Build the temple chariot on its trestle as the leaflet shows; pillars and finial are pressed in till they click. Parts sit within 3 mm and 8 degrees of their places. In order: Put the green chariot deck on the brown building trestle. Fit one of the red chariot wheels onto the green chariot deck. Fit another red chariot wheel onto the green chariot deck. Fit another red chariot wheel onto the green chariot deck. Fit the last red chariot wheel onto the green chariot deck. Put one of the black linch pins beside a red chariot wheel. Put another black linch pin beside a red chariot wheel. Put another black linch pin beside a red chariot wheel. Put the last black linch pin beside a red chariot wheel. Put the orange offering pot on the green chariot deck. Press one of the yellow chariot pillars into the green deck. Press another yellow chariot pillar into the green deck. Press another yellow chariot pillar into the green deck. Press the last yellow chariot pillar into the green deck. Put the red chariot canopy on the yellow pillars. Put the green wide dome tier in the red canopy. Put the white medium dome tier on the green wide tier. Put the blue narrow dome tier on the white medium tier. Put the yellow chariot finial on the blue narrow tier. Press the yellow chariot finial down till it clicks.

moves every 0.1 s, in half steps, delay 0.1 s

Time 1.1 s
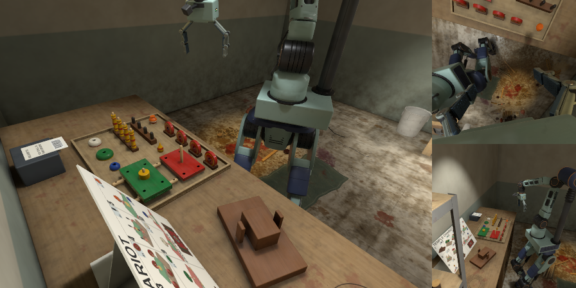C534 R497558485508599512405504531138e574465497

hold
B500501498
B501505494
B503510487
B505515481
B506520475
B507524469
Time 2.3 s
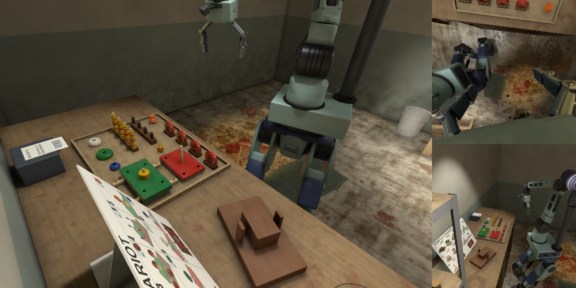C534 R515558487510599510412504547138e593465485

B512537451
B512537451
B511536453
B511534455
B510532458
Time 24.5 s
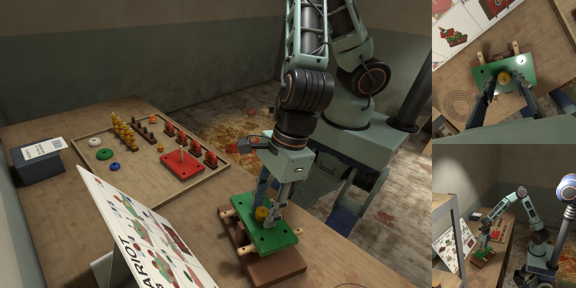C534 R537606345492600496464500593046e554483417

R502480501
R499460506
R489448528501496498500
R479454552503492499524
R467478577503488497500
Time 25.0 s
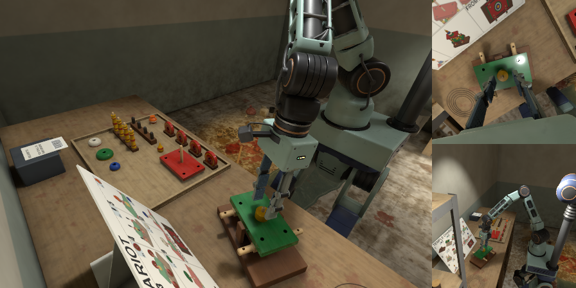C534 R536597349492600496462500593046e559478425

R462504595503486497500
R456516603502484496500
R457516604502484496500
R459516605504484495500
R457516604505484498500
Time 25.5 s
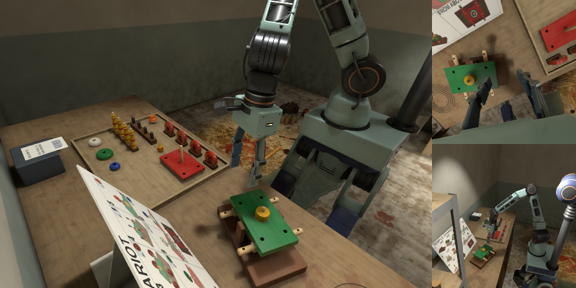C534 R526598371495600497451500587070e560479441

R456514603503484497500
R459514600503484497500
R457518604506480496500e504520554
R459522600506480496500
R464530589503486497500
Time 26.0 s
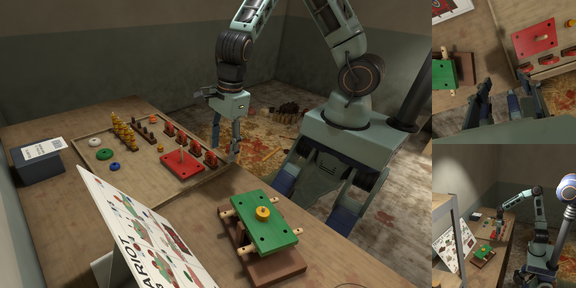C534 R513603402499600499436500577070e560486462

R471538575
R481536542
R493530516
hold
hold
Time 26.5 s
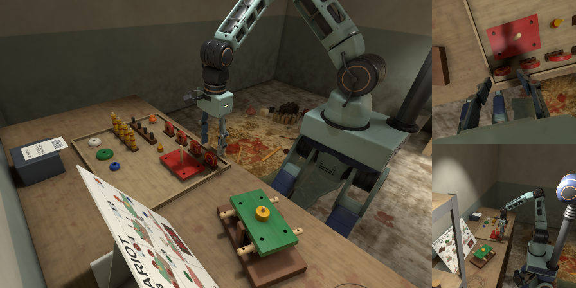C534 R507612414501600500432500574070e558492467

R501500498
hold
hold
hold
hold
R501514498
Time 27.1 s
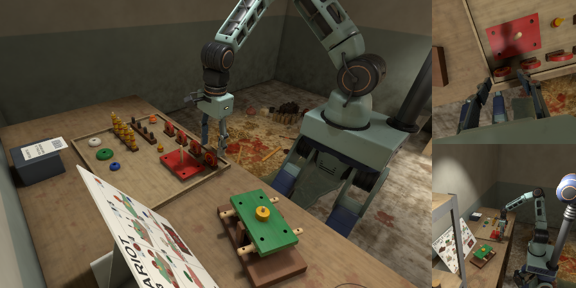C534 R507612414500600500432500574070e558491467

R501528498
R501540498
R501544498499500502500
R501532498
R500518500
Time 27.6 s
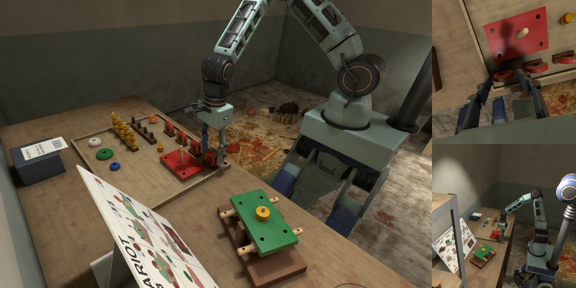C534 R508621414500600500432500573070e554496466

hold
hold
hold
R500500500500500500474
hold
hold
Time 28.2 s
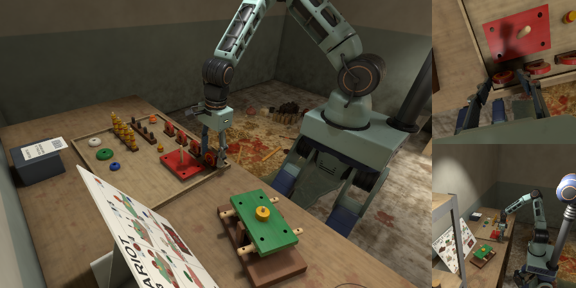C534 R508622414499600500432500574067e553496466

hold
hold
hold
hold
hold
R500482500
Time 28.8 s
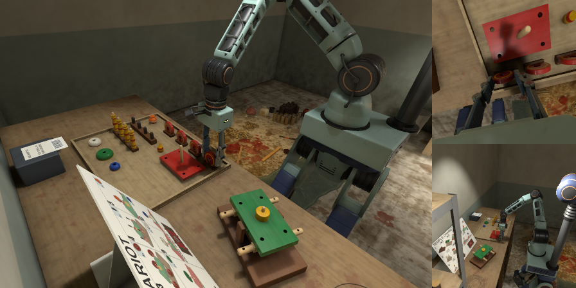C534 R508622414499600500432500574055e553496466

R504466495
R525456478
R543454458496502498500
R548464452488508492500
R545478454478514486500
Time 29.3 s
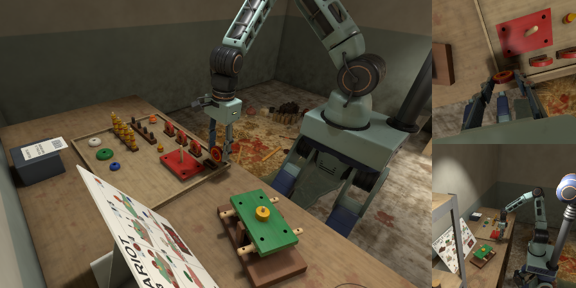C534 R514612408500600498433501574055e558490465

R550482448472516483500
R560480439472516483500
R568480432476516485500
R572480429476516485500
R571480427473516486500
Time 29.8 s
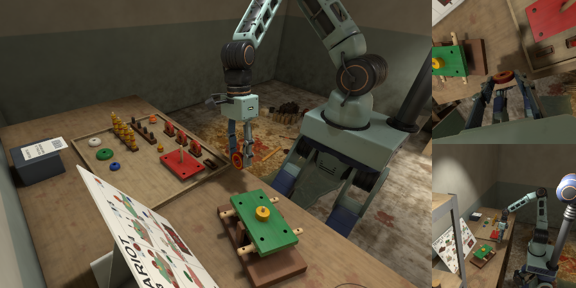C534 R530606392512596476447527581055e563491471

R569480430473516486500
R562486436472516485500
R554492443472516485500
R550504448475514487500
R546520451483510490500
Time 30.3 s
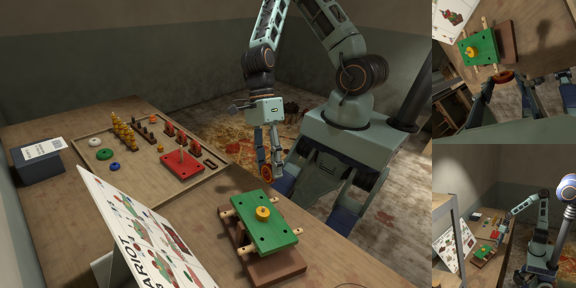C534 R549603375519585450466553578055e564495478

R541542457490506493500
R528556471
R513550486
R504534495
R500516500
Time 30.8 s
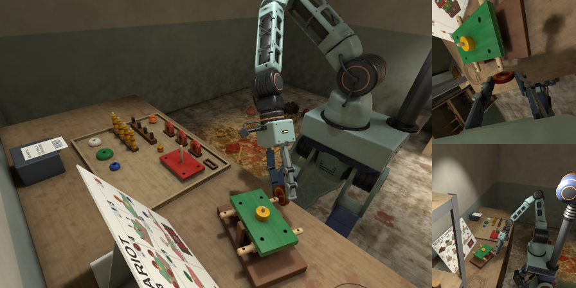C534 R555614368520582446470558576055e555498472

hold
hold
hold
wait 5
R498498495
R493498490
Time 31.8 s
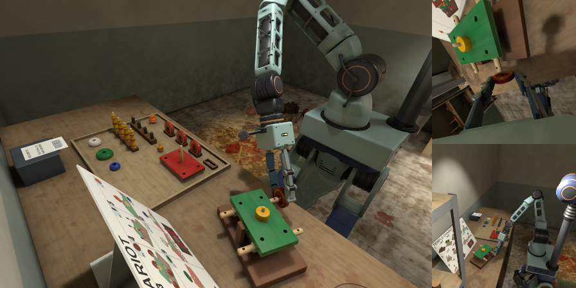C534 R555615368520582446470557576055e554499471

R488498488
R483498490
R478498490
R475500491
R474500490
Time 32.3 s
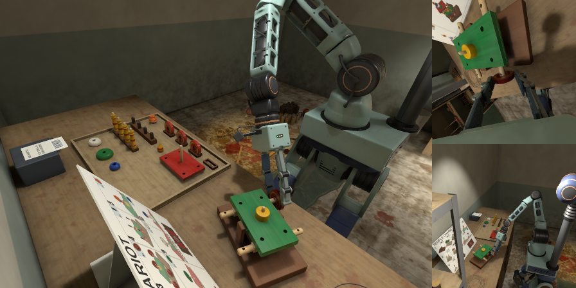C534 R550615365520582446470557576055e551500469

R475498491
R481498494
R489500495
R495500498
R498500499
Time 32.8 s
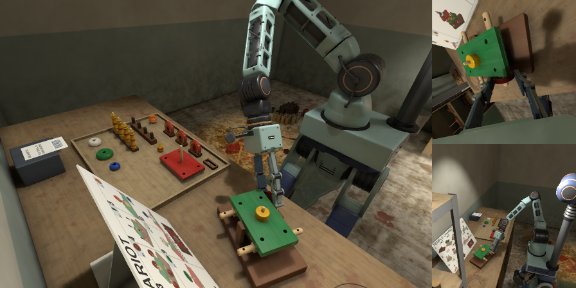C534 R546615363520582446470557576055e549502468

hold
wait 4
R500500500500500500510
hold
hold
hold
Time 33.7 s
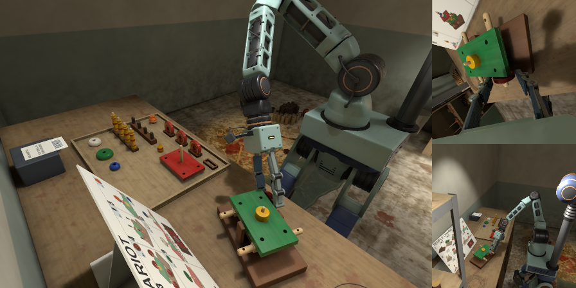C534 R546615363520582446470557576065e549502468

R499492506
R499478517
R494464532
R481454551
R466460561505496502505
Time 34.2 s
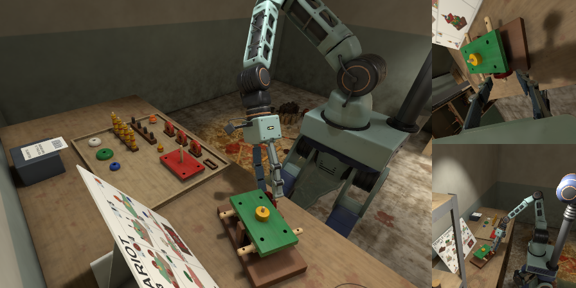C534 R545609368520582446470557576065e554501473

R453480564516490509500
R443498567523486513500
R437504572524486511500
R431504581524486511500e500494496
R428502582521486512500
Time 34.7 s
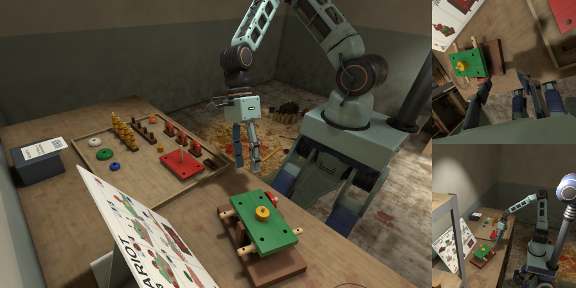C534 R530605386517591461457542580070e561497477

R428502582521486512500
R427504583523486513500
R429504580523486513500
R429502580523486513500
R428502582522486514500
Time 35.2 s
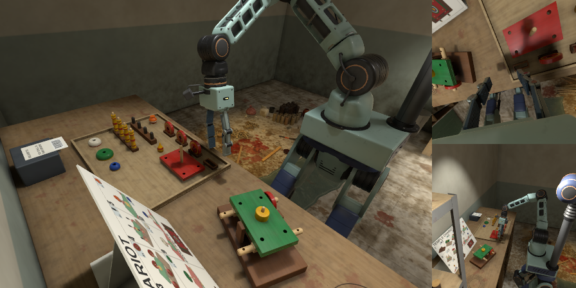C534 R510606408510598481443521579070e560497476

R431504579522486514500
R439506571523488513500
R447510559517492510500
R461516542510494507500
R481522522
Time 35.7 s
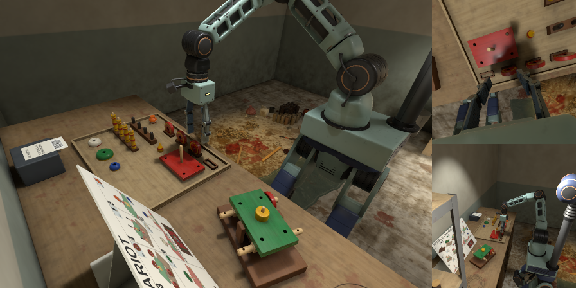C534 R492609427501600499433502574070e557498474

R492520507
R497510501502500501500
R500502500
hold
hold
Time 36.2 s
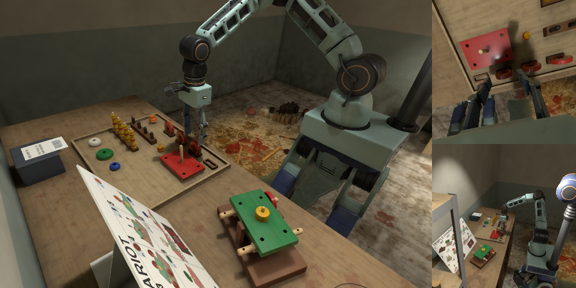C534 R491611428500600500432500574070e555499474

hold
hold
hold
hold
hold
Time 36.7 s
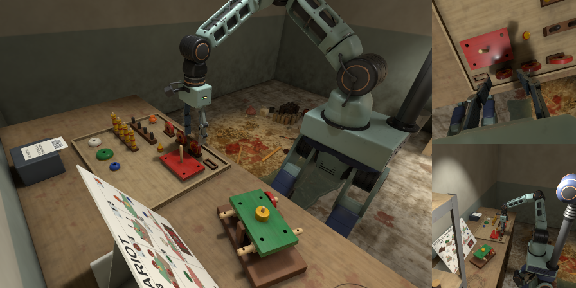C534 R491611428500600500432500574070e555499474

hold
hold
hold
hold
hold
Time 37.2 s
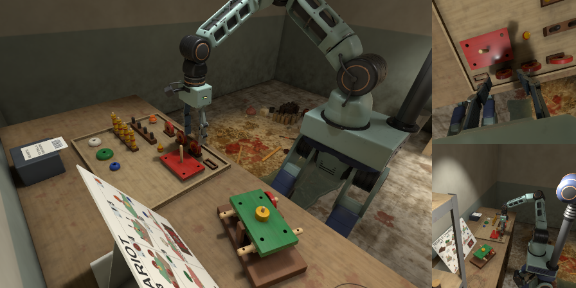C534 R491611428500600500432500574070e555499474

hold
hold
hold
hold
R500516500
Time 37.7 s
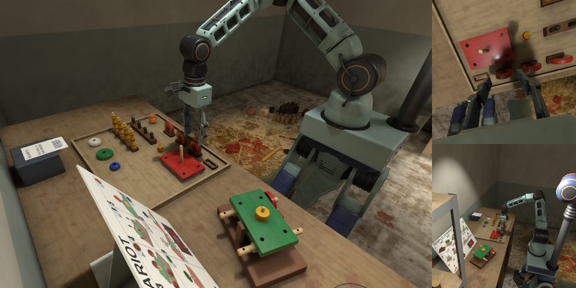C534 R491611428500600500432500574070e555499474

R499532497
R499544497
R499546497
R500536500
R498518499
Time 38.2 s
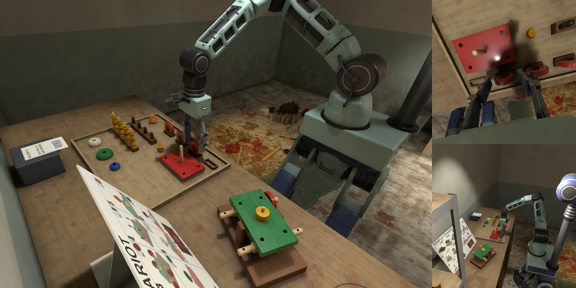C534 R492621427500600500432500574070e552504474

R500508500
R500502500
hold
R500498500500500500474
hold
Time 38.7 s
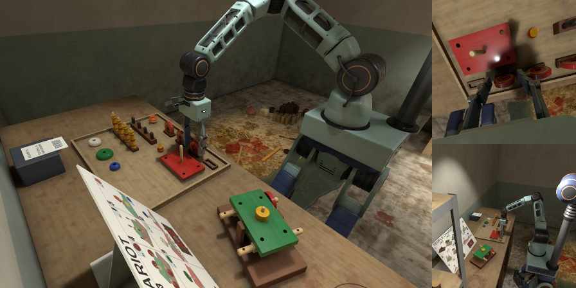C534 R491622427500600500432500574070e551505474

R500500500
hold
hold
hold
hold
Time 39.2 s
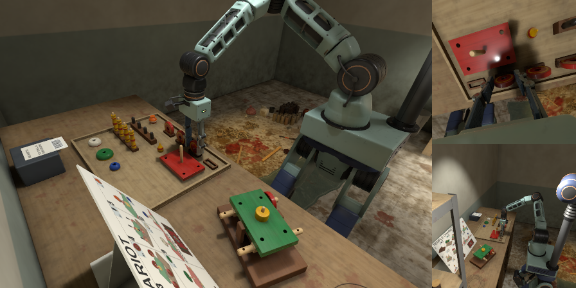C534 R491622427500600500432500574055e551505474

hold
hold
hold
hold
hold
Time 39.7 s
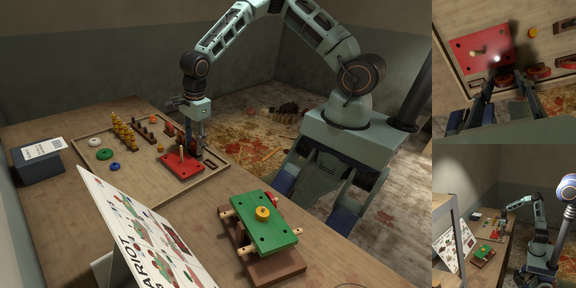C534 R491622427500600500432500574055e551505474

hold
hold
hold
hold
hold
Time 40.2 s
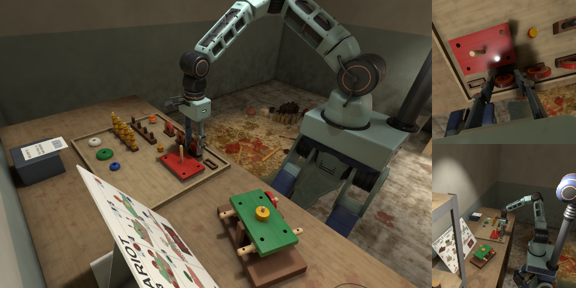C534 R491622427500600500432500574055e551505474

hold
hold
hold
hold
hold
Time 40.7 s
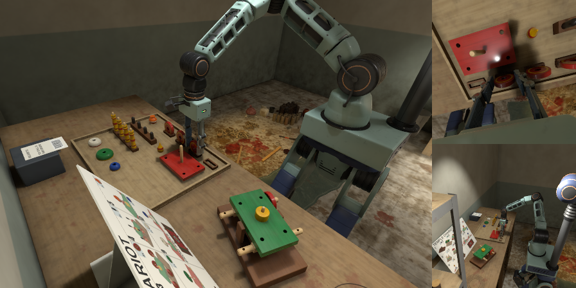C534 R491622427500600500432500574055e551505474

hold
hold
hold
R501482498
R502462490
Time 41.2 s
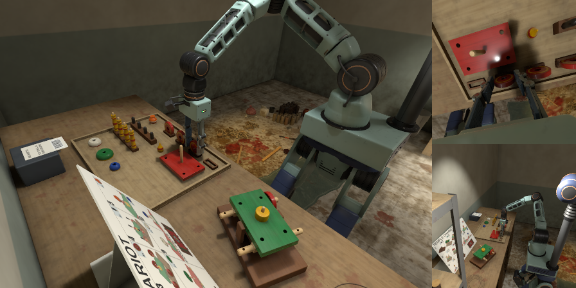C534 R491622427500600500432500574055e551505474

R509452460498502499500
R512454429495504498500
R515466414486510492500
R516474411475514487500
R517480404472516485500
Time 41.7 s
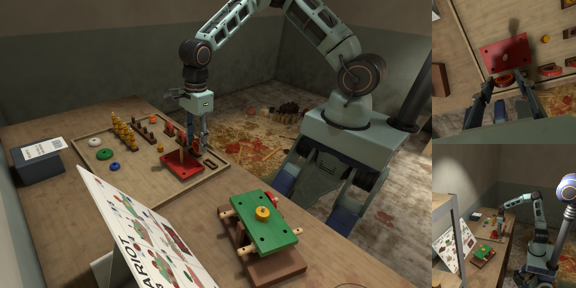C534 R495610410505599490438511578055e551501470

R521480395476516485500
R521480391477514487500
R522480389477514487500
R520480393477514487500
R518482392477514487500
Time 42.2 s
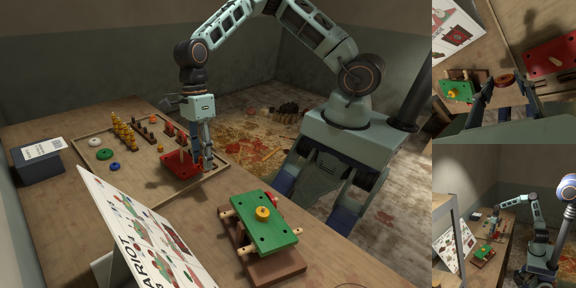C534 R502605381515594469452535581055e545506466

R519484395475514487500
R518486398473516486500
R516498411477516487500
R513514423480512491500
R512540435487506494500
